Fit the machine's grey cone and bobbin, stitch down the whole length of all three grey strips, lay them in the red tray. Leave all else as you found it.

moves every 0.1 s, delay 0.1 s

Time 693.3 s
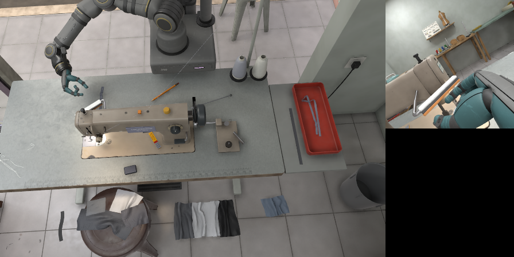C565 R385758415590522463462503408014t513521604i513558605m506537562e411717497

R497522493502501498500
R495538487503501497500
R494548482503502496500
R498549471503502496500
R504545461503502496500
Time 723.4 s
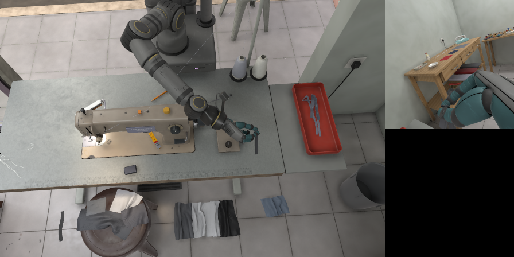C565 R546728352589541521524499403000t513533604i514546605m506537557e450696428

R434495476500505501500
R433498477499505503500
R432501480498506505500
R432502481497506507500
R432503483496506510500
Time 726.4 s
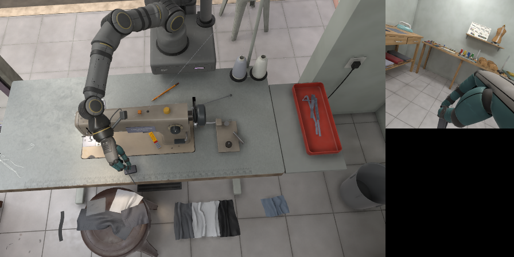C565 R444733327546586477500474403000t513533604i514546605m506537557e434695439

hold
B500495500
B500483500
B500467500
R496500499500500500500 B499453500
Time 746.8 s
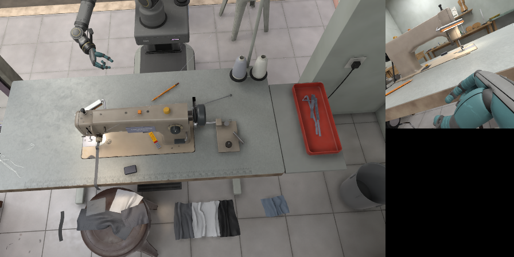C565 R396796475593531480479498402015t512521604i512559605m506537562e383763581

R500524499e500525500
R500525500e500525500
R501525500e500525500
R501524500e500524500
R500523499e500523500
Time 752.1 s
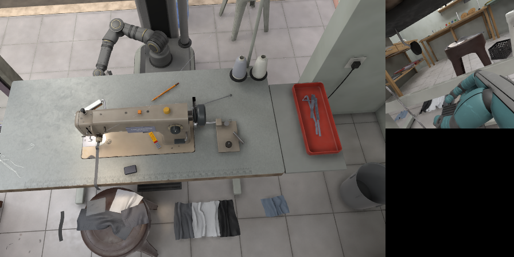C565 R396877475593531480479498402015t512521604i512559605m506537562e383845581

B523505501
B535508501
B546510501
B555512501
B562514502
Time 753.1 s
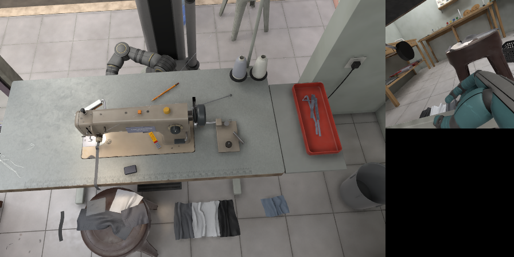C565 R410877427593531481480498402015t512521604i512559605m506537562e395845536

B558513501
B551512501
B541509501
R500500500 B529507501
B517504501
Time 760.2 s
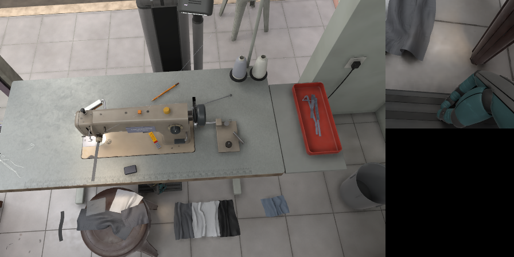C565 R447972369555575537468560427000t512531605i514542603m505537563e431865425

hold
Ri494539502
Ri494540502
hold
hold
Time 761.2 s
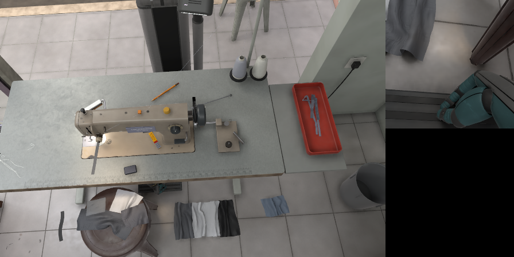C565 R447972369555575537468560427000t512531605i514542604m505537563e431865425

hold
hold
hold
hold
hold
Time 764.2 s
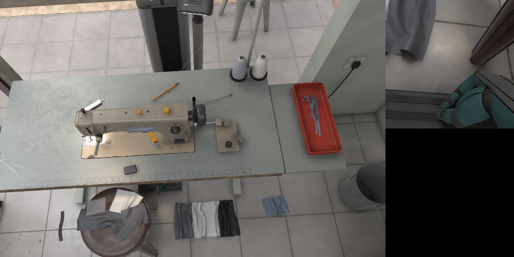C565 R447972369555575537468560427000t512531605i514542604m505537563e431865425

hold
hold
hold
hold
hold
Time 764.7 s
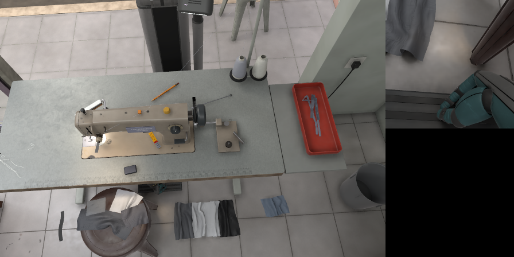C565 R447972369555575537468560427000t512531605i514542604m505537563e431865425

hold
hold
hold
hold
hold
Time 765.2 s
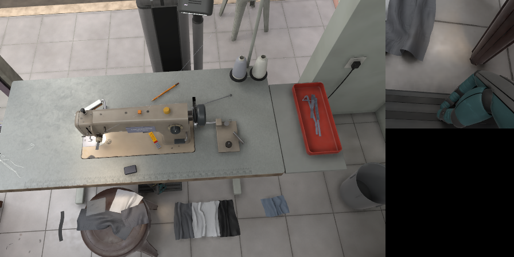C565 R447972369555575537468560427000t512531605i514542604m505537563e431865425

hold
hold
hold
hold
hold
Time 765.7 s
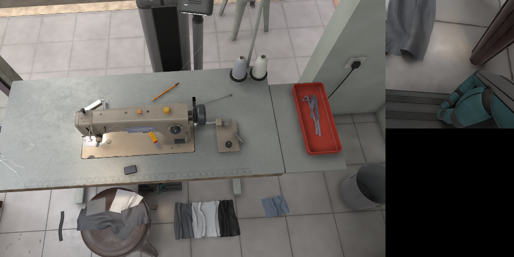C565 R447972369555575537468560427000t512531605i514542604m505537563e431865425

hold
hold
hold
hold
hold
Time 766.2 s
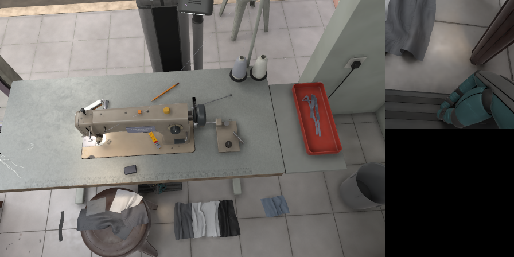C565 R447972369555575537468560427000t512531605i514542604m505537563e431865425

hold
hold
hold
hold
hold
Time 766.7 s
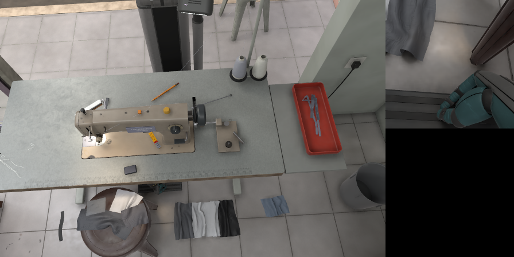C565 R447972369555575537468560427000t512531605i514542604m505537563e431865425

hold
Ri495540502
hold
hold
hold
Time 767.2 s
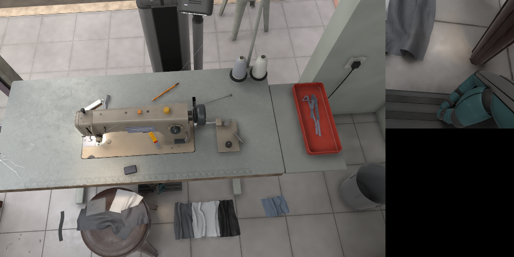C565 R447972369555575537468560427000t512531605i514542604m505537563e431865425

hold
hold
hold
hold
hold
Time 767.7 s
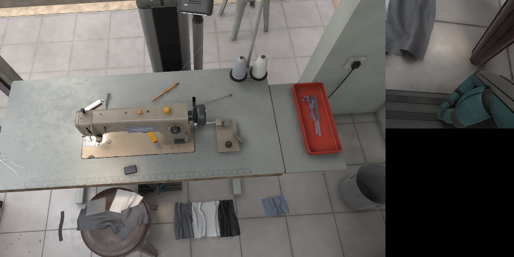C565 R447972369555575537468560427000t512531605i514542604m505537563e431865425

hold
hold
hold
hold
hold
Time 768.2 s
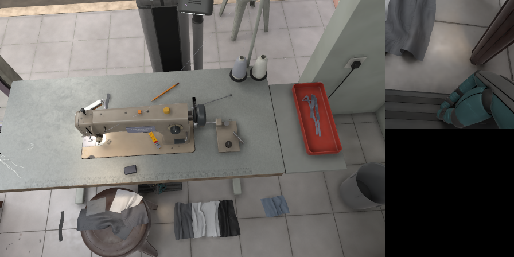C565 R447972369555575537468560427000t512531605i514542604m505537563e431865425

hold
hold
hold
hold
hold
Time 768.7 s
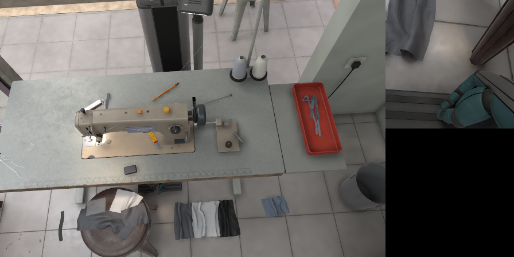C565 R447972369555575537468560427000t512531605i514542604m505537563e431865425

hold
hold
R501505503t500501500
R501495503t500495500i494545500
R501482502t500491500i495547499
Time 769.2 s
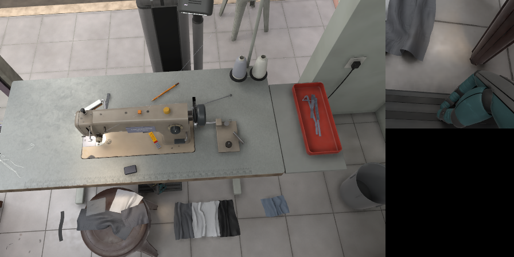C565 R447972369555575537468560427000t512531605i514542604m505537563e431865425

R505465499500501501500i496544498
R513456495i497534496
R530462486501504503500i499521495
R545473477502506503500i500508496
R554478472503508499500i501485500
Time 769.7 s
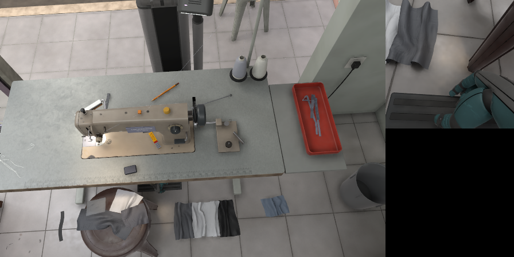C565 R453958366554576535464559428024t512522605i510581604m505537563e434848421

R553475471503509494500i502477502
R545470476504509486500i502479501
R536465480505509482500
R529463483505508478500i501494500
R526463484505508478500
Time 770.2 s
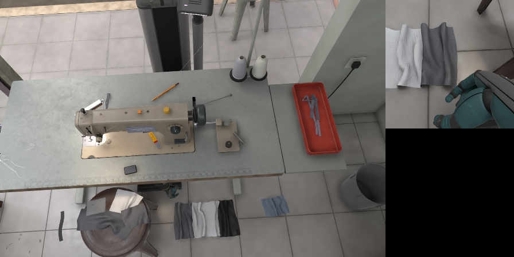C565 R473946355569565532464568436013t512522605i513559605m505537563e440847419

R526464485504508477500
R526464485504509478500
R526464486505509477500
R527464486505508478500
R526464486505508477500
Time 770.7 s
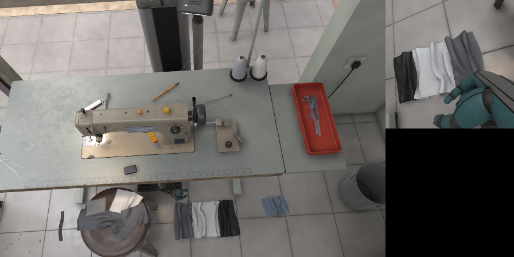C565 R484931349588540526480580444012t512522605i513557606m505537563e438849419

R527465486505508478500
R527465486505508478500
R528464486505508478500
R527463488505507477500e500512501
R525462488506507477500
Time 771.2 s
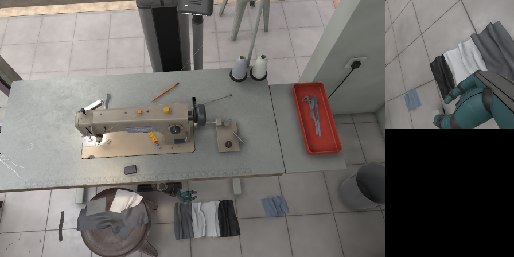C565 R496914343598508517501587451012t512522605i513557606m505537563e439853419

R523462491507505477500
R522461493507503477500
R519461496507502477500
R517463498508501477500
R514464499509500478500
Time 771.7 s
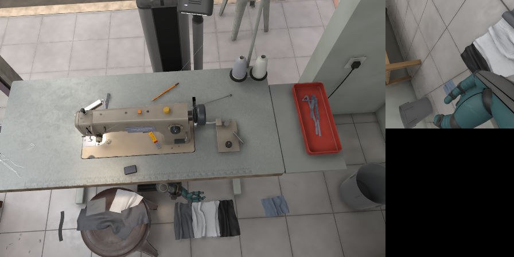C565 R507895339595470509531586460012t512522605i513557606m505537563e440857419

R513464500509499478500
R513465501508498477500
R513465502508498477500
R513466502508498477500
R512465501509498478500
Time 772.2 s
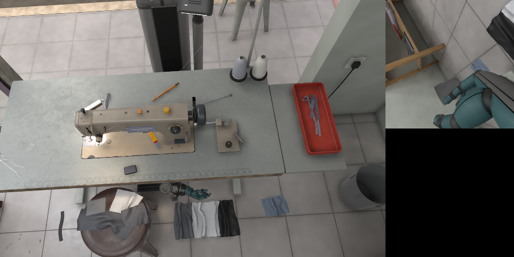C565 R512880339582443505556577470012t512522605i513557606m505537563e442860419

R513466502509498478500
R513466502509498477500
R514465502509498477500
R513465502509498477500
R514465502508498478500
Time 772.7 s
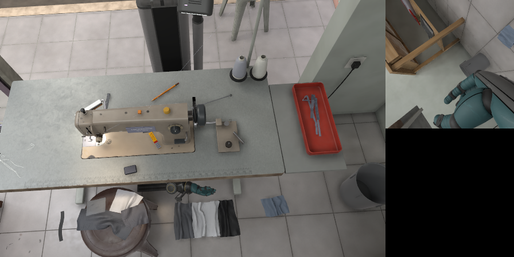C565 R517863339556417497581556482012t512522605i513557606m505537563e445864418

R513465502508499478500
R514464502509499478500
R513463502509499477500e508511500
R514463502509498477500e511512500
R514462502508498478500e514510499
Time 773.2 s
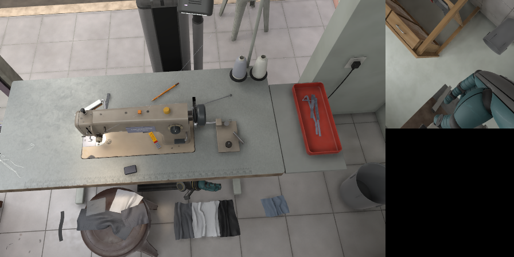C565 R521849339530405487594531489012t512522605i513557606m505537563e447866418

R514462502508498478500e515502497
R514462502508498479500e515498497
R512464502507499483500
R508467502505499487500
R505470501
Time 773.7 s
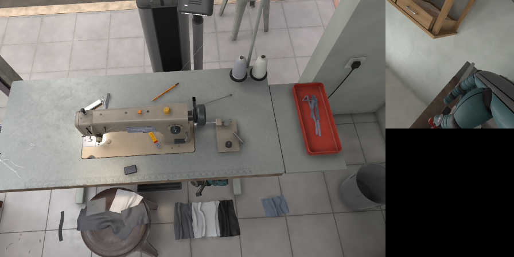C565 R526833340499403476600501493012t512522605i513557606m505537563e453868417

R502471501
R501472500501500499500
R502476501
R506485500
R510493501
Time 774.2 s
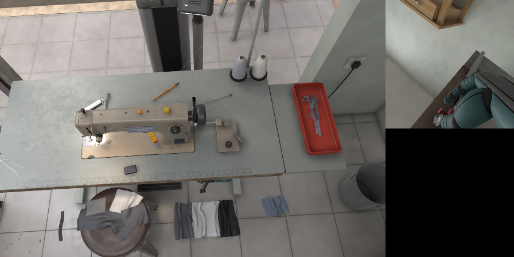C565 R528821340493404474600495494012t512522605i513557606m505537563e454864416

R512500501
R512504501
R511506501t500504499
R510508501t500507499
R508506501t500510498
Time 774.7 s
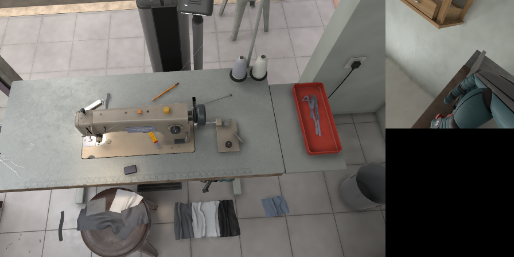C565 R532820340493404474600495494020t513514605i513557606m505537563e457864416

Rt500512498
Rt500514498
R502501501t500515497
Rt500517497
Rt500518497
Rt500519496
R503503501t500520496
R503513500t500520495
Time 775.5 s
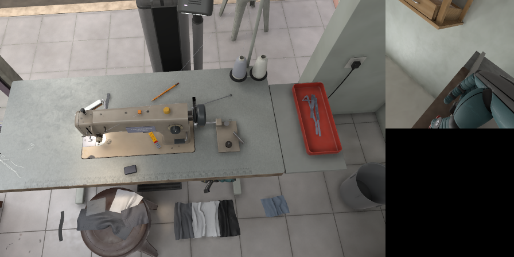C565 R532821340493404474600494493018t513516605i513557606m505537563e458864416

R502525500498500502500t500521495
R494536503494502506500t500520495
R482539506489504511500t500505499
R472538509486506514500t500491503
R470536510484507516500t500487504
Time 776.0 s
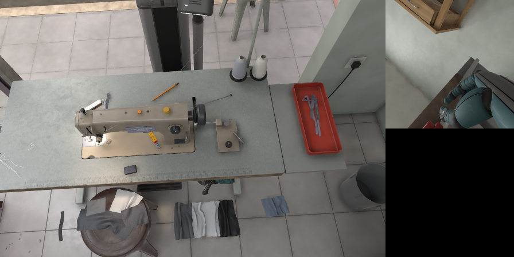C565 R530833341500402481600502491000t513535601i513557606m505537563e455867417

R470534511483507516500
R471534511483507517500t500494501
R471533511483506517500
R472532511483506517500
R472531510483506516500
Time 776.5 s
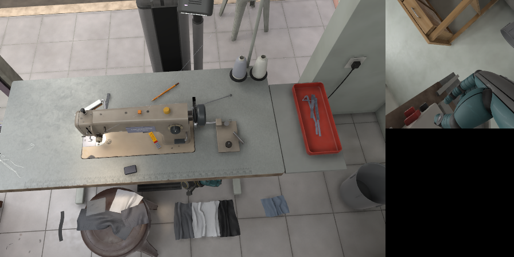C565 R518848347524403504595522478012t512523605i513557606m505537563e444867420

R472531510483507516500
R472531511483507516500
R472531511483507516500e480500509
R472531511484506516500e480500510
R472531511484506516500e480499511
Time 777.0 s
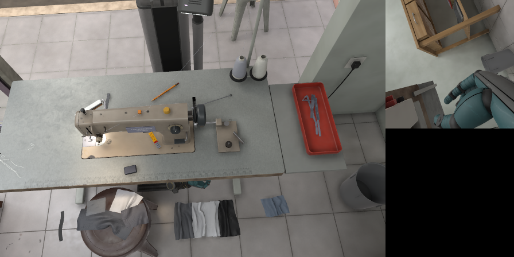C565 R508861352545413521586536463012t512522605i513557606m505537563e437867422

R472531512483507517500e479497511
R471531512483507517500
R469530512483507517500
R467527513483506516500
R462523513483507516500
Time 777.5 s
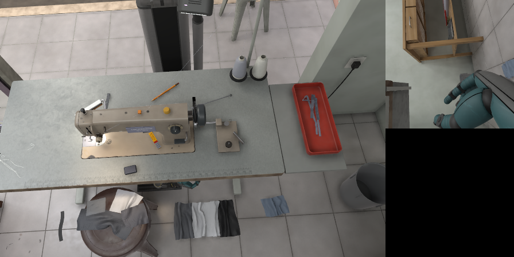C565 R497875357567434534571544445012t512522605i513557606m505537563e428866427

R458519514483507515500
R452514514483508515500
R447509515482508515500
R442503515482508515500
R438499516482507514500e474485531
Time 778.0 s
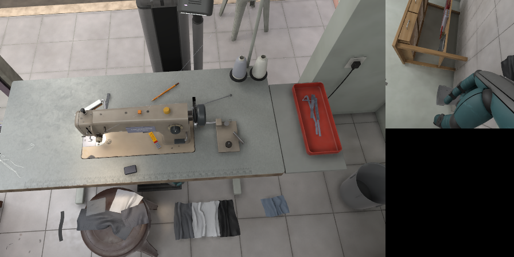C565 R479884363584461539554542427012t512522605i513557606m505537563e416861436

R435496516482507514500
R434495517482508513500
R433495519482509513500
R433495522484510512500t500498500i499502500
R434495526486511512500
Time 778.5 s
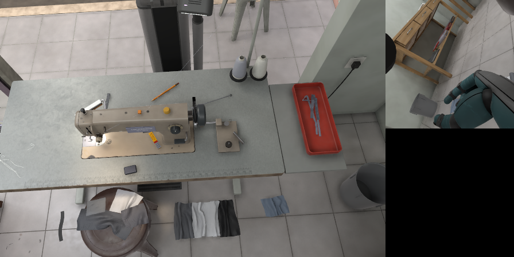C565 R452884370593489534536530411012t512522605i513557606m505537563e406854450

R435496529488513510500i500501500
R436497533490514509500e487493547
R438498536492516508500
R439498538494517507500
R441499540495517506500
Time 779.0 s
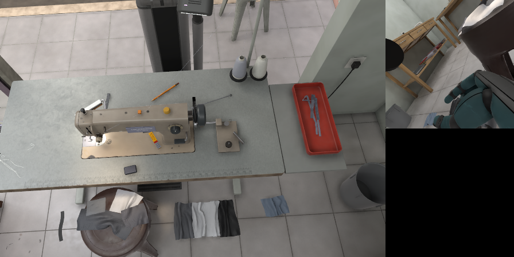C565 R424883382598509515514517402014t512520605i513558606m505537563e400850469

R441499541496518505500
R442499542496518505500
R442499542496518505500
R443500541496518505500e505504535
R444500540496517505500
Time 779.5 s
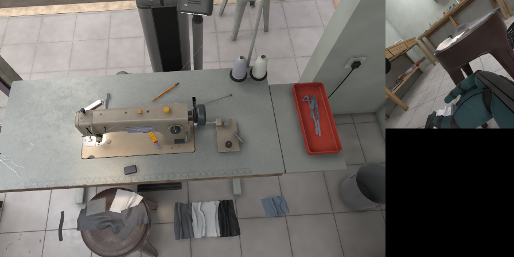C565 R399883399598517488486510402015t512520605i513558606m505537563e400847489

R447500538496516504500
R457499532497513504500
R468500523498510503500
R482500513499506502500
hold
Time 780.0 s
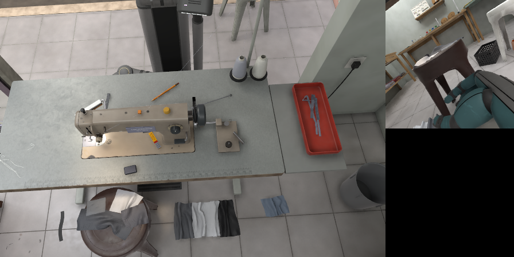C565 R377883414591522465464504407015t512520605i513558606m505537563e402848499

hold
hold
B499500500
B493500500
B481499500
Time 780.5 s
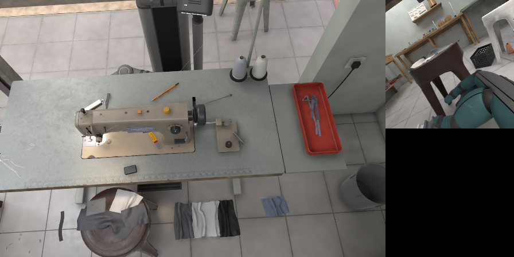C565 R375883415590523463462503408015t512520605i513558606m505537563e402849500

B467498500
B454498499
B444498499
B436498499
B432497500
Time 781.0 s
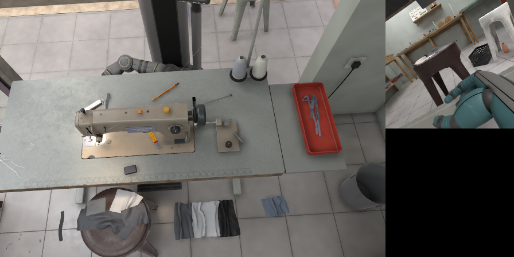C565 R373883435590523463461503408015t512520605i513558606m505537563e401849517

B432497499
B436497499
B442498499
B451498500
B462498500
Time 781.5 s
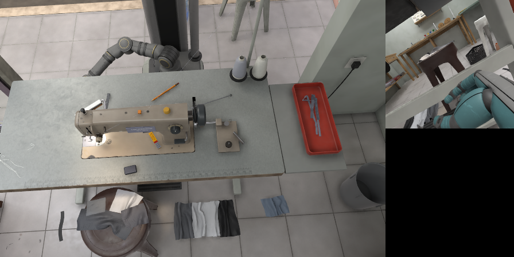C565 R370883467590522463461503408015t512520605i513558606m505537563e398849550

B476499500
B489500500
R500500499500500500500
hold
R500499500
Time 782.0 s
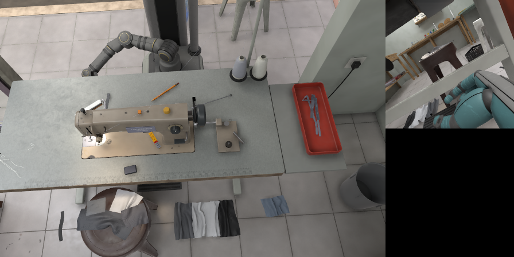C565 R369883476590522463461503408015t512520605i513558606m505537563e397849561

hold
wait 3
R500497500
R500493500e500493500
R500486500e500486500
R500481499e500480500
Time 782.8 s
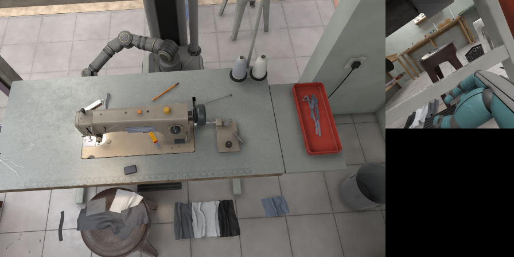C565 R369882476590522463461503408015t512520605i513558606m505537563e397848561

R500476499e500475500
R500471499e500472500
R501466500e500468501
R501465500e500468501
R501468500e500469501
